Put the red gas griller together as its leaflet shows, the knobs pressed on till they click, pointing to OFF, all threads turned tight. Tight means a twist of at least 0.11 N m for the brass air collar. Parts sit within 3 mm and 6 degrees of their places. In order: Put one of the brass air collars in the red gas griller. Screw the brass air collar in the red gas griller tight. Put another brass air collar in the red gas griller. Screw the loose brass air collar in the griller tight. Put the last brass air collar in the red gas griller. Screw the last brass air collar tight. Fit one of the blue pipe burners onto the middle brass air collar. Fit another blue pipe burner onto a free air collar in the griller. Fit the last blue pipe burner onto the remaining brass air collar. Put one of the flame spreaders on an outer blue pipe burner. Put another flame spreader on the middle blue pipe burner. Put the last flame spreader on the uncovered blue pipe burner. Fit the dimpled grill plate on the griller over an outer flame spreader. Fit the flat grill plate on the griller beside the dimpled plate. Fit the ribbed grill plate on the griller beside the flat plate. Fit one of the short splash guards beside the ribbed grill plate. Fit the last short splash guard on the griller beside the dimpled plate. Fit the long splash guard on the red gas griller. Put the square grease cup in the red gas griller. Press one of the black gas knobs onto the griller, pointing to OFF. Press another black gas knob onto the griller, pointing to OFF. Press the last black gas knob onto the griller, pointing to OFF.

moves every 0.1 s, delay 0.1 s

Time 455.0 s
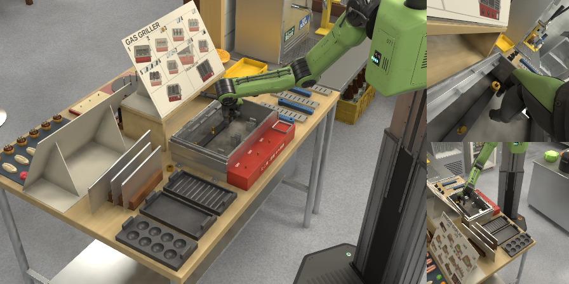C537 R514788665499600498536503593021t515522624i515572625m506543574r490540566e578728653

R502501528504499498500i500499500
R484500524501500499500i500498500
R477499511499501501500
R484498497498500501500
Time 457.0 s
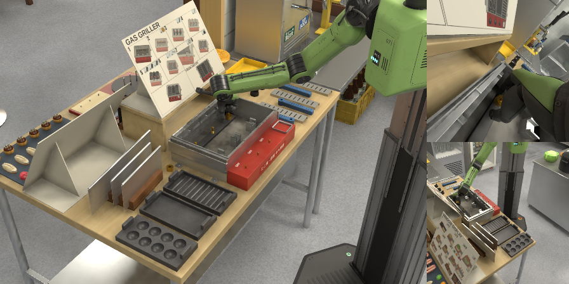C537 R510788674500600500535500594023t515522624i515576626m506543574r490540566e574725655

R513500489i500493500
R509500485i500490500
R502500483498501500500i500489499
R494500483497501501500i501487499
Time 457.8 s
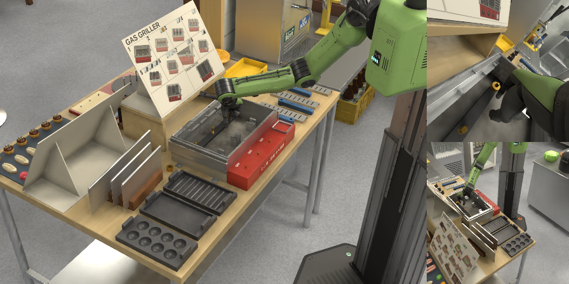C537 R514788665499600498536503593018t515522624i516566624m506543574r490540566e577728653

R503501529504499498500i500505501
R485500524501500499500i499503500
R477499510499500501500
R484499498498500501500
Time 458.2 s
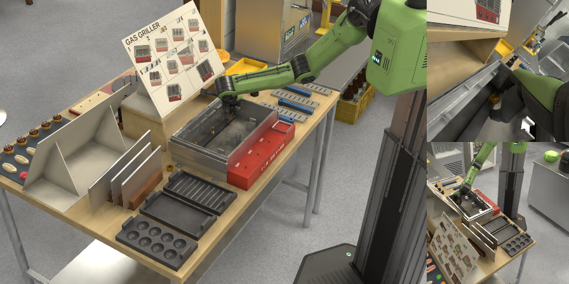C537 R512789675501600501535499594021t515522624i515571625m506543574r490540566e577726656

R498499490i500499500
R509499489
R512500488i500493499
R509500485i500490499
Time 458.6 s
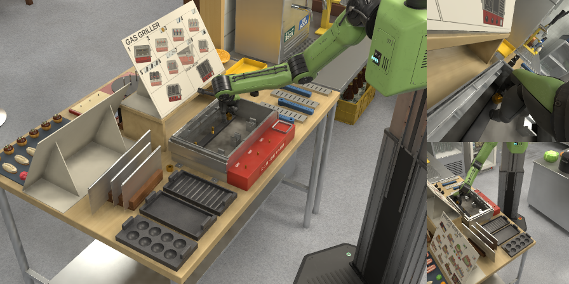C537 R512788673500600500535500594024t515522624i515579626m506543574r490540566e575726655

R502499483498501501500i501488499
R494499483i502487499
R494499486498500501500i502487498
R504500490
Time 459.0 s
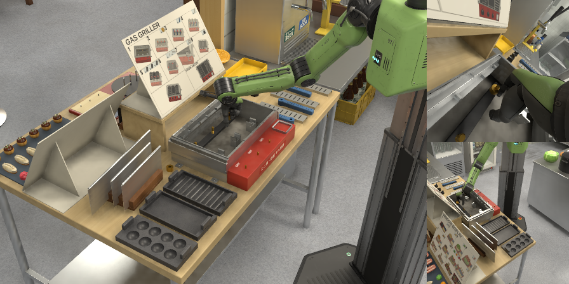C537 R513788667499600497536503593020t515522624i515571625m506543574r490540566e577727653

R513501503502499499500i500500499
R515501521504499498500i500504501
R510501525505499498500i499505501
R504501515
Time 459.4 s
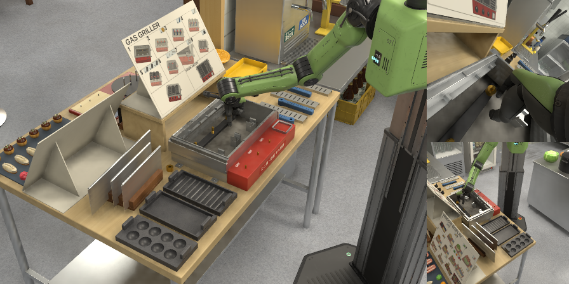C537 R517788671501600501535499594019t515522624i516569625m506543574r490540566e580728655

hold
hold
R501499499
R494499503
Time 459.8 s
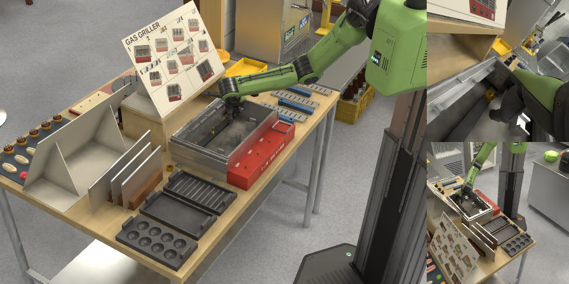C537 R517789673501600502535497594020t515522624i515571625m506543574r490540566e580727657

R481500509499501501500
R476500507498501501500
R484499498498500501500
R497499490i500499500
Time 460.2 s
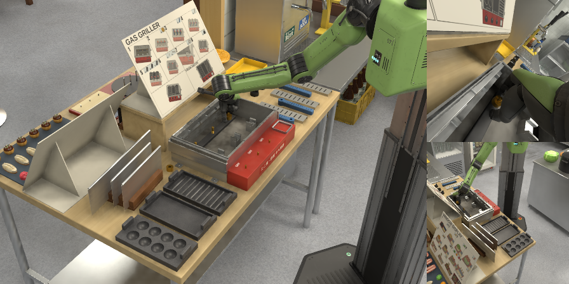C537 R510789675500600500536500593021t515522624i515572625m506543574r490540566e575725655

R509499489
R512500488i501493500
R510500485i500490499
R502499483498500500500i501488499
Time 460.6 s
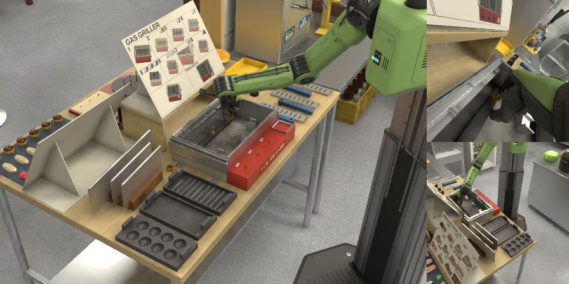C537 R513788672500600500535500594025t515522624i515579626m506543574r490540566e576726655

R494500483497500501500i501487499
R494499486i502487498
R504500491
R513501503502500499500i501500500
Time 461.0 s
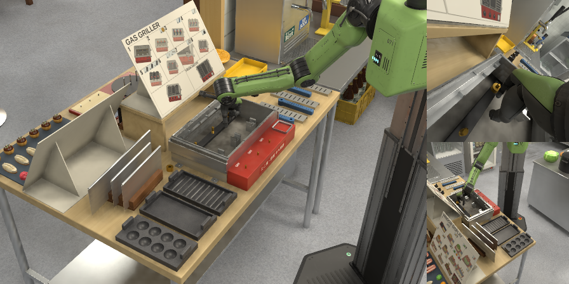C537 R512788666499600497536503593019t515522624i515568625m506543574r490540566e577728653

R515501521504500498500i499505501
R503500529504500498500i499505501
R484501524501500499500
R477500510498500501500i500502500
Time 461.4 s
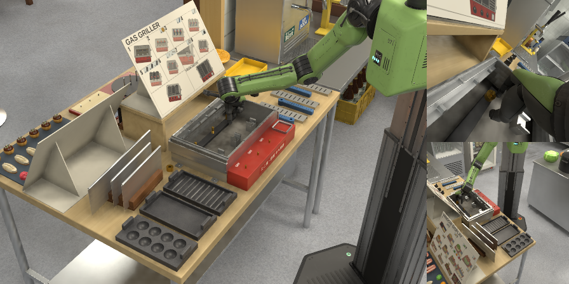C537 R515789674501600502535498593020t515522624i515570625m506543574r490540566e579727656

R485499497498500501500
R498498490i500499500
R509499490
R512500489i500492499
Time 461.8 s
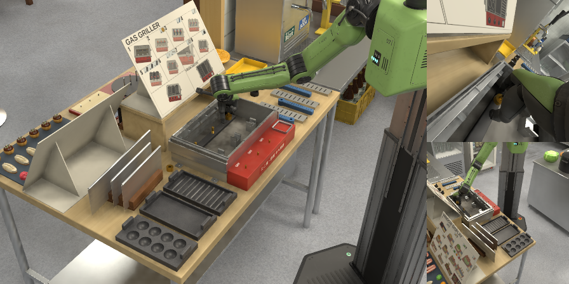C537 R510788673500600499536501593024t515522624i515578626m506543574r490540566e574725655

R510500485i500490499
R502499483498500501500i500488499
R494499483497500501500i501487498
R494499486i502487498
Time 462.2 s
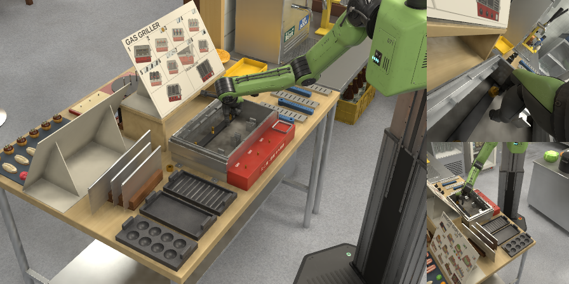C537 R514788668500600498536501593023t515522624i513576626m506543574r490540566e577727654

R504500490
R513501503502500500500i500501500
R515501521505499498500i500505501
R503500529
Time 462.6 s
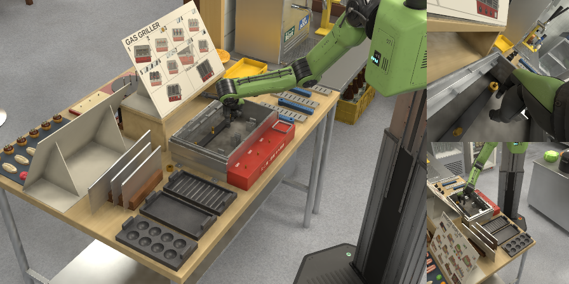C537 R515788666499600498536502593018t515522624i516566624m506543574r490540566e579728654

R485500524501500499500
R477500510499501501500i499501500
R484499497498500501500
R498499490499500501500
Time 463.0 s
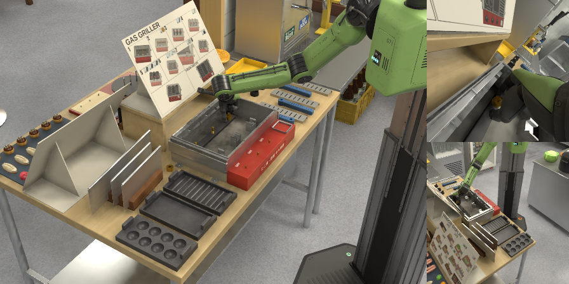C537 R511789675501600500536499593021t515522624i515572625m506543574r490540566e575725655

R509499490i500497500
R513500489i500493500
R509500485i500490499
R502499483498500501500i501489499
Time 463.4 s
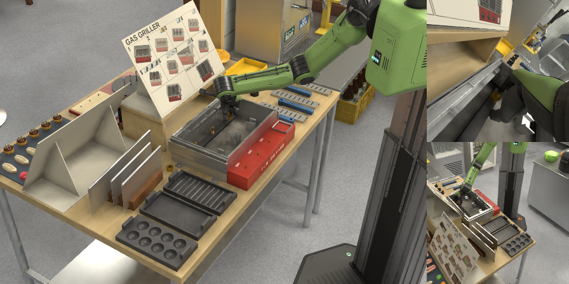C537 R513788672500600500536500593024t515522624i514579626m506543574r490540566e576726655

R494499483497500501500i501487499
R495499486i502487498
R503499489i503487498
R511501502502499499500i501495499
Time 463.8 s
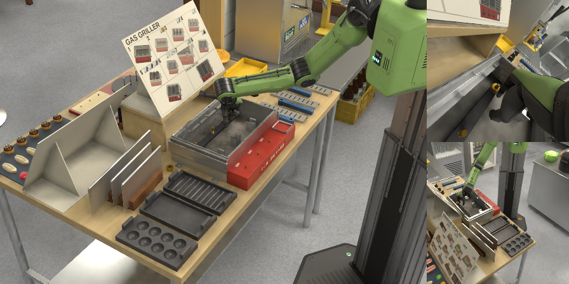C537 R513788666499600497536503593019t515522624i515567625m506543574r490540566e577728653

R514502521504499498500i500504501
R503501529504500498500i499506501
R486500524501500499500i499505501
R478499514499500501500
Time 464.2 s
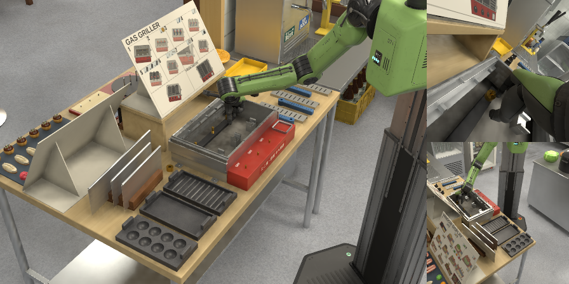C537 R515789673501600502535498594020t515522624i516570625m506543574r490540566e579727656

R486499506
R497499501
hold
hold
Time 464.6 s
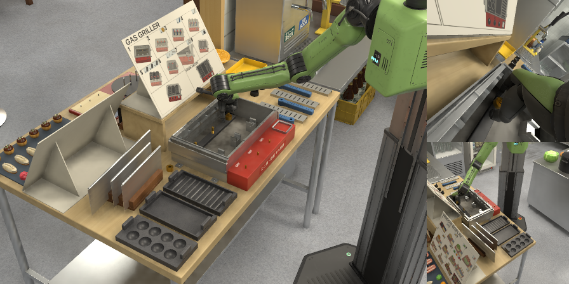C537 R510789676500600501535499594021t515522624i515571626m506543574r490540566e574725655

hold
hold
R499501500
hold
